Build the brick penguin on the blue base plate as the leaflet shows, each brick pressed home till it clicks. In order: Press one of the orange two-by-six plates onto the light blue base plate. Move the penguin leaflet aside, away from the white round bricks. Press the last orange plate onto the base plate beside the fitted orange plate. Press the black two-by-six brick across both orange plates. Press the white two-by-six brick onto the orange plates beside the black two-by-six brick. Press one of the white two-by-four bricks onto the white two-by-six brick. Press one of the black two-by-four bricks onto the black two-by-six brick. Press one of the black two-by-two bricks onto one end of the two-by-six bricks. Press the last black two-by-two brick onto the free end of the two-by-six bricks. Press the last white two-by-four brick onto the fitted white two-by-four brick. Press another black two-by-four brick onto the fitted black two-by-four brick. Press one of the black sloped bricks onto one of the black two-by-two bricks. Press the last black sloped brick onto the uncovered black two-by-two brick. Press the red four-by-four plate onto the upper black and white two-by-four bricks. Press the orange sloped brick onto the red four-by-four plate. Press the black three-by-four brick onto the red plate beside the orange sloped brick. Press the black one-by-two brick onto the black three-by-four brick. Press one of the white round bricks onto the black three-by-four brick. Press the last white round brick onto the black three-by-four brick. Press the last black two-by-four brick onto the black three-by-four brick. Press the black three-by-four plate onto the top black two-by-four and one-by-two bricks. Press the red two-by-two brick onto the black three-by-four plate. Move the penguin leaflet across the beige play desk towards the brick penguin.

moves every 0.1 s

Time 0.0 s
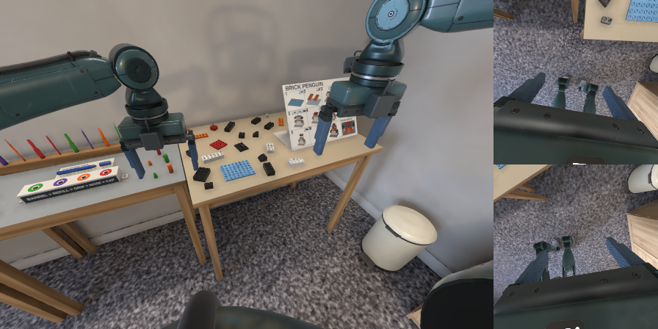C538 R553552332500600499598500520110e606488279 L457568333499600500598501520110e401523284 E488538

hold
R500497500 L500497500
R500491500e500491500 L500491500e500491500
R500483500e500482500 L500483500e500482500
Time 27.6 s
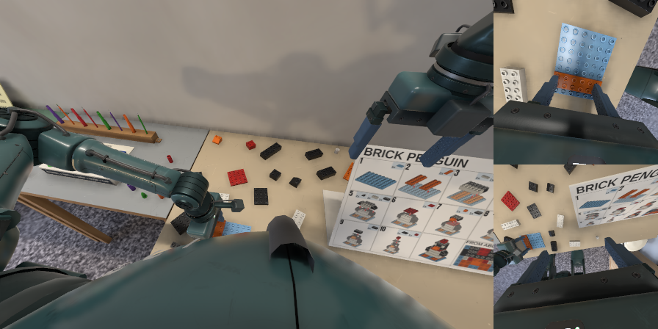C550 R562556303499600501599501486105e621495255 L481632298513599497480500402065e405551310 E510550

R537483488508477508500 L506471500501502505500
R546492488509469511500 L511471499501503509500e527483519
R549498494508466514500 L515477499502503509500
R546500501507465516500 L514483499502502508500
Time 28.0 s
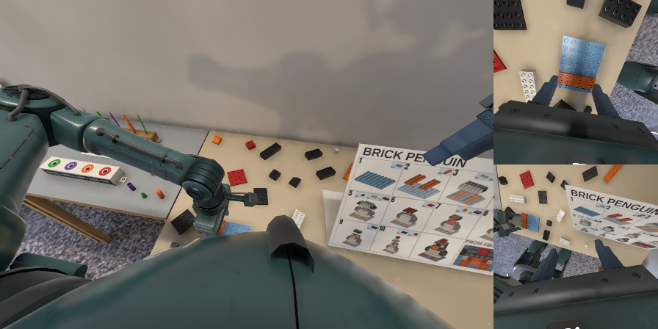C550 R581552299477597509592519533070e634514236 L485620299502600500476500403065e413544316 E510550

R541501508505464517500 L508492500
R539501513503464517500e502509500
R538504518500464516500e497493520
R536508523498465516500
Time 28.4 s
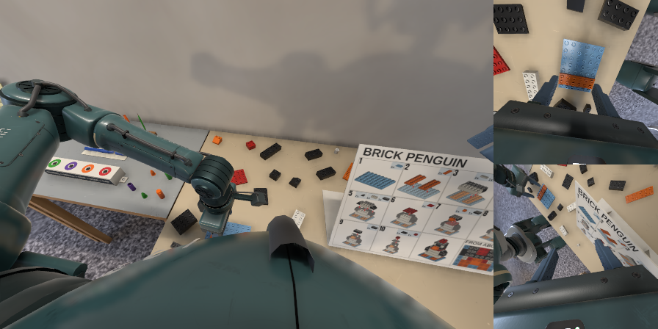C550 R599552305452587492556537574070e636520234 L487618299500600500475500403065e418543319 E510550

R532514528496468514500
R528519531495471512500
R520524526496478509500 L500500500
R511528518498486505500
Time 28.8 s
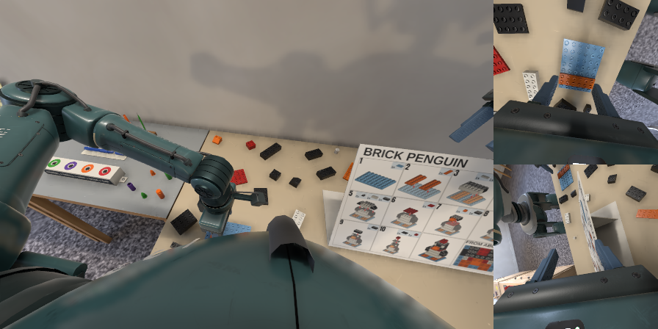C550 R609559315445578469522549585070e629518257 L487618298500600500475500403065e418543318 E510550

R505522508499493501500
hold
R500502501
hold
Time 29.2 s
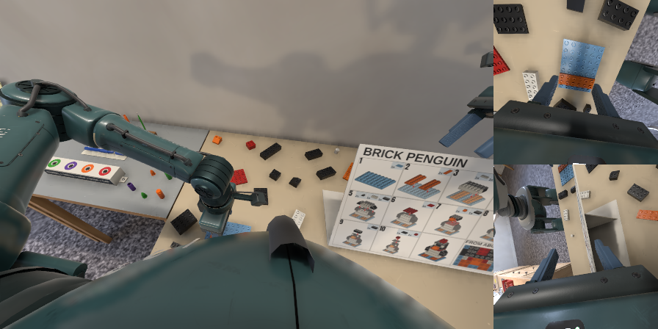C550 R610565317446577465516550585070e628520262 L487618299500600500475500403065e418543319 E510550

R500500501500500500500
R500507501
R500516501e499501501
R500521500e500503501
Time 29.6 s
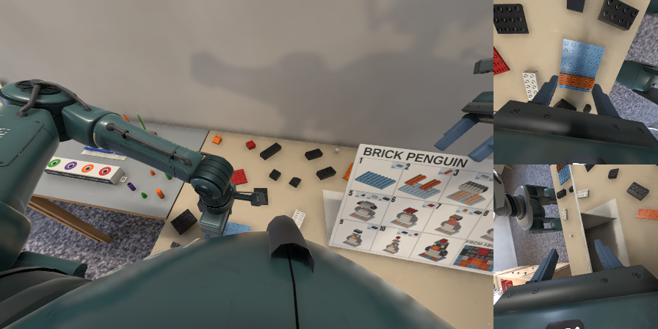C550 R610569318446577465516550585070e627520263 L487618299500600500475500403065e417543318 E510550

R500522500
R500522500
R500521501
R500514501
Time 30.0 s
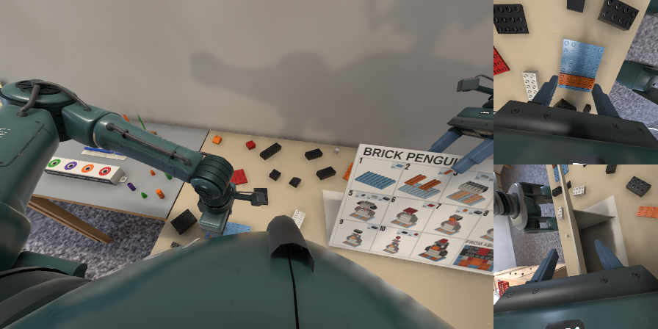C550 R610577318446576465515550585070e628524263 L487618299500600500475500403065e417543318 E510550

hold
hold
R500500500500500500460
R500500500500500500460
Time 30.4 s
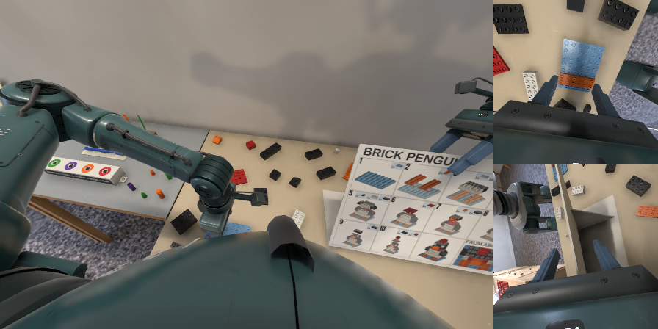C550 R610579318446576465515550585060e628524264 L487618299500600500475500403065e417543318 E510550

R500500500500500500460
R500500500500500500460
R500500500500500500460
R500500500500500500462
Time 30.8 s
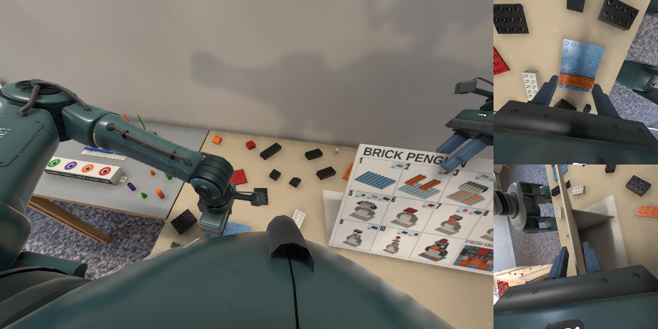C550 R610579318446576465515550585024e628524264 L487618299500600500475500403065e417543318 E510550

hold
hold
hold
hold
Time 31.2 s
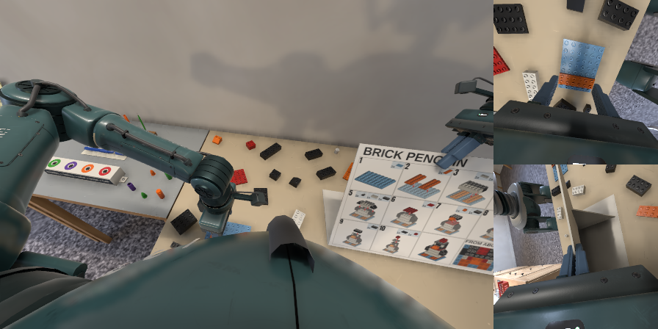C550 R610578318446576465515550585003e628524264 L487618299500600500475500403065e418543319 E510550

hold
hold
R500495500
R501487500
R502475499
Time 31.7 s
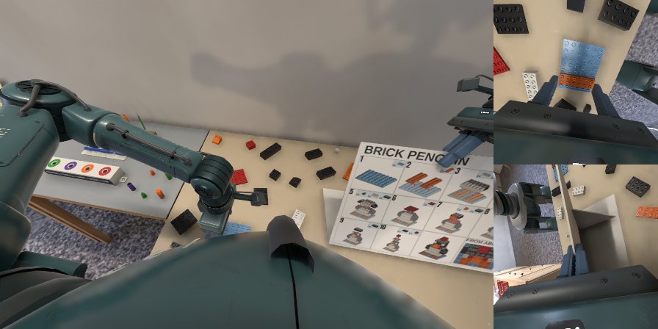C550 R610576318446577466515549586003e628524263 L486618299500600500475500403065e417543318 E510550

R505468499499501500500
R516474502500507500500e499490498
R526485504500514500500
R530494504500519500500
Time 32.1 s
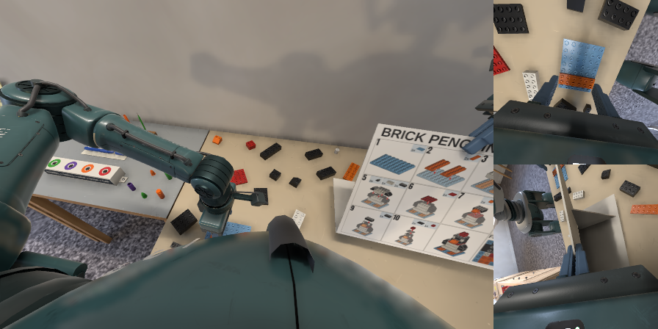C550 R617567318443577471524549584003e628520262 L487618299500600500475500403065e418543318 E510550

R527498504499520500500
R524500504499520500500
R522500504499519500500
R521499504499519500500
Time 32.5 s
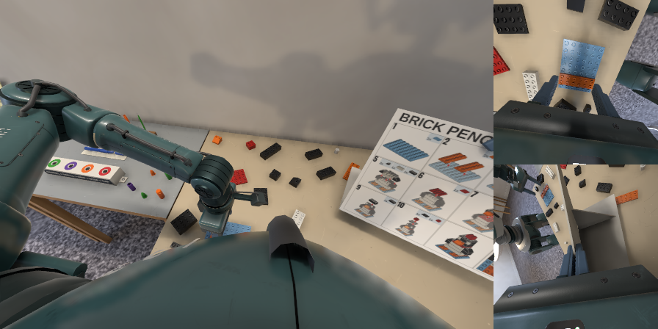C550 R627566320437577489547550573003e630522258 L487618299500600500475500403065e417543318 E510550

R520499505500519500500
R520499505500519500500
R521500504499519500500
R520500503499519500500
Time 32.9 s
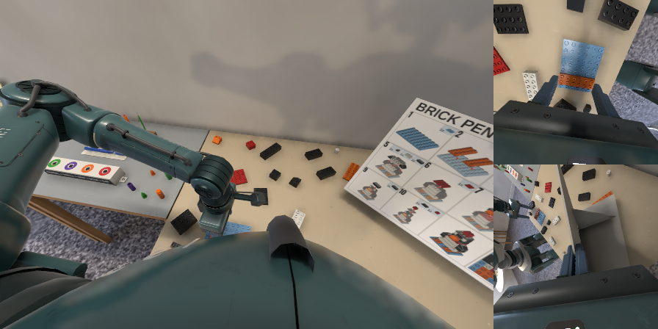C550 R636566323436577508566550556003e632524254 L487618299500600500475500403065e417543318 E510550

R520499504499519500500
R521498504500520500500
R521499504500520500500
R521499504500519501500
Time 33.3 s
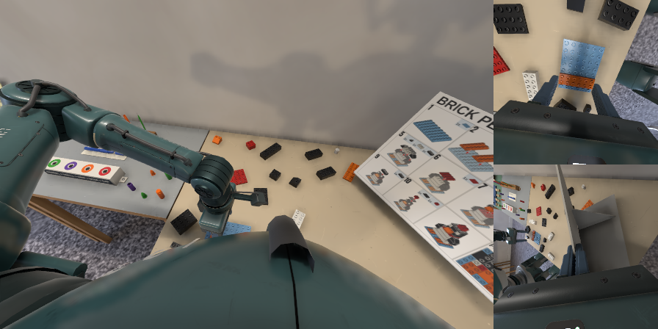C550 R645566324442577526580549534003e634525248 L487618299500600500475500403065e417543318 E510550

R522499504499518501500
R523500503499519501500
R524500503500520500500
R526499503500520500500
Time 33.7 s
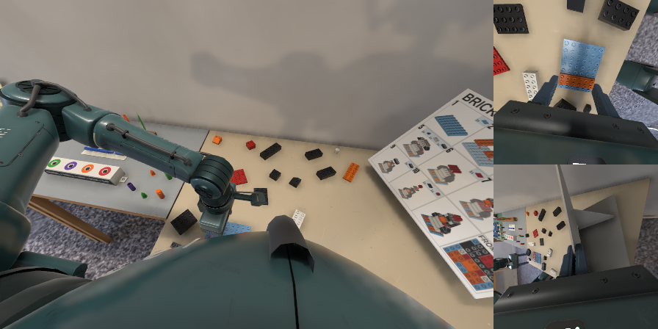C550 R655566326451577542586549510003e635526244 L487618299500600500475500403065e417543318 E510550

R528499503500519501500
R530507503499517501500
R528515503499515500500
R517524502500509500500
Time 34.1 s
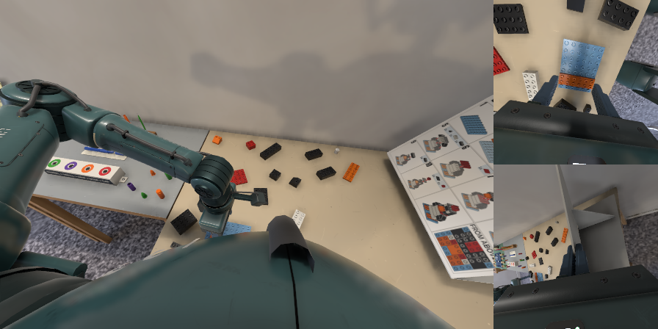C550 R667570327463577552586549487003e635528245 L487618299500600500475500403065e417543318 E510550

R506527501
R500522500
R500512500499501500500
R499504500
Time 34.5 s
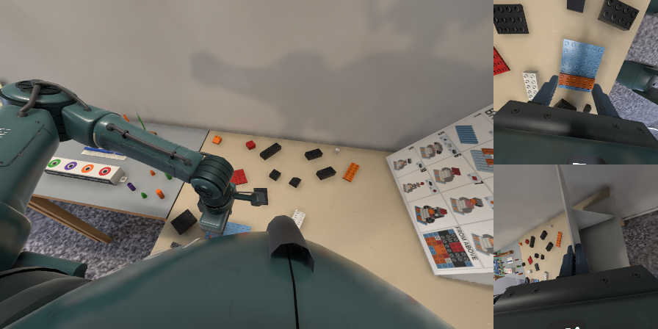C550 R669579328465577554585550485003e635531245 L486618299500600500475500403065e417543318 E510550

hold
hold
R500502500500500500540
R500501500500500500540
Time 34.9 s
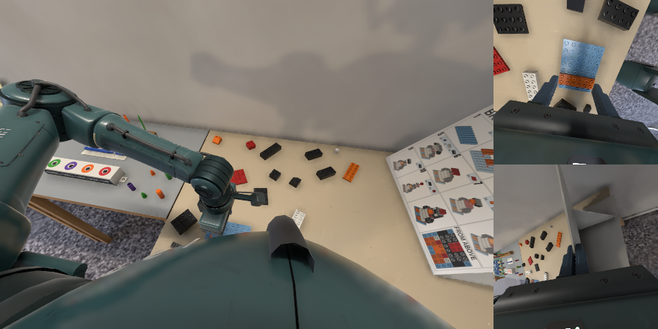C550 R669579328465577554585550484007e635531245 L487618299500600500475500403065e417544318 E510550

R500500500500500500540
R500500500500500500540
R500500500500500500540
R500500500500500500536
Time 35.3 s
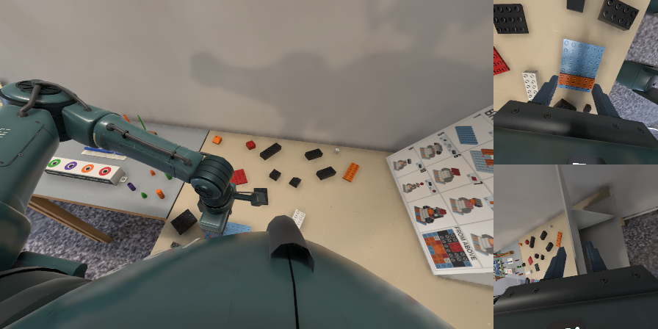C550 R669579328465576554585550484043e635531245 L487618299500600500475500403065e418544318 E510550

hold
hold
hold
hold
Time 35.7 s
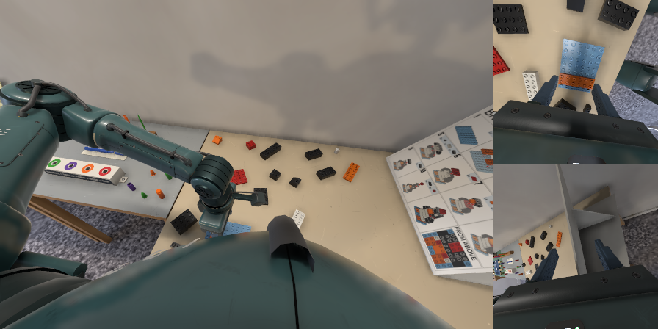C550 R669579328465577554585550485070e635531245 L487618299500600500475500403065e417543318 E510550

R500498500
R500485500
R500471500
R500464500
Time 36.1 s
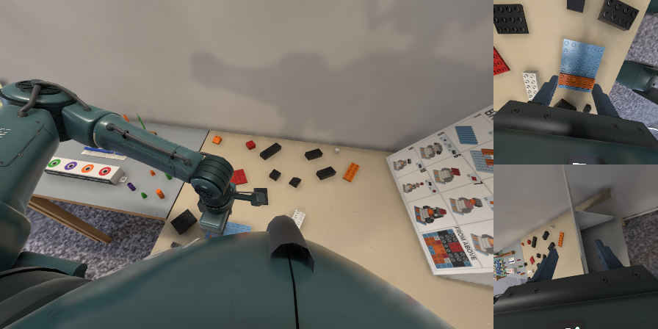C550 R669573328465577554585550484070e635529245 L487618299500600500475500403065e417544318 E510550

R499467500
R499479500
hold
hold
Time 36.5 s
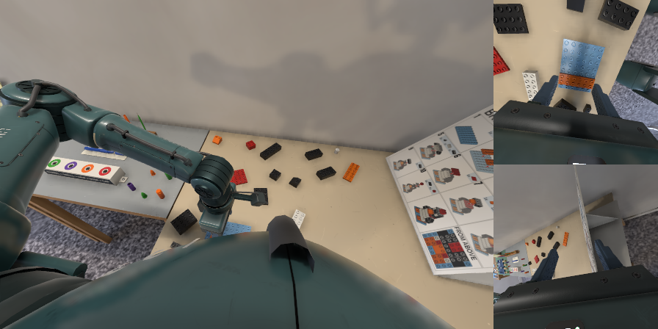C550 R669564328465577554585550484070e635527245 L487618299500600500475500403065e418543318 E510550

hold
R495485508500500500540 L508496516500498499484
R488469518e494484514 L516494532499495498500
R480463531 L523497545499490495500
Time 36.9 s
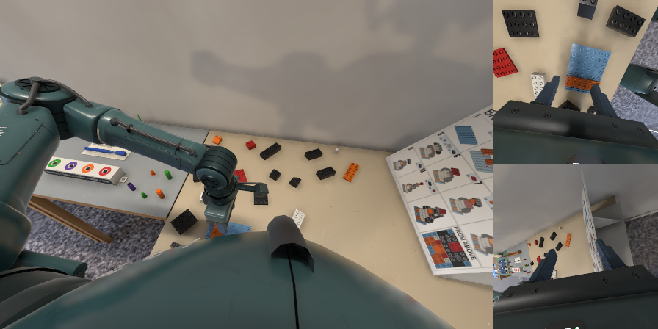C550 R667558331465576554585550484079e634524248 L490617305501600500479500402056e418543319 E510550

R473467539 L526502552499485493500
R466474542 L527504556499482491500e510504503
R461479540 L527505557500480490500
R455486536 L528505557502478490500
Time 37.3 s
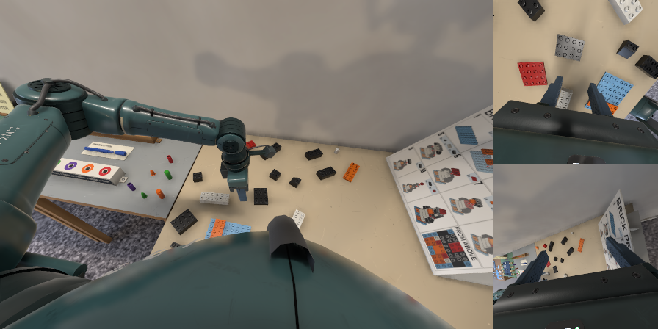C550 R653546348465577554585550484110e629517258 L501619328513599500504499400049e423544320 E510550

R451494532e496492504 L528505557502478490500
R449506528e498494500 L528505558503478490500
R449517523500499500500 L528506558504477490500
R455532516498494498500 L528506558504478490500
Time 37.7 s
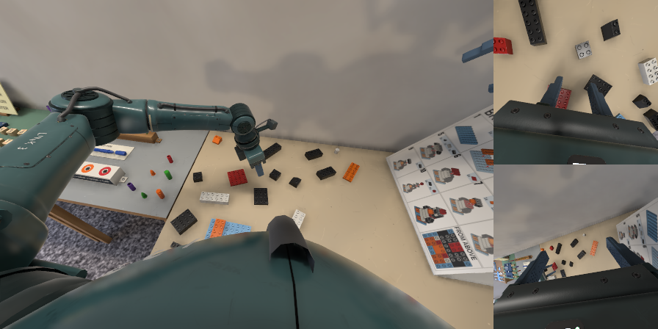C550 R632547360465577554586549485110e628515260 L513621353525596509535500407049e432550322 E510550

R462545509495488496500 L527506558505479491500
R470554503493481493500 L527507558505482493500e540509501
R476558498491474490500 L526508555504485494500e548508500
R480560495489469486500 L521512544503490496500
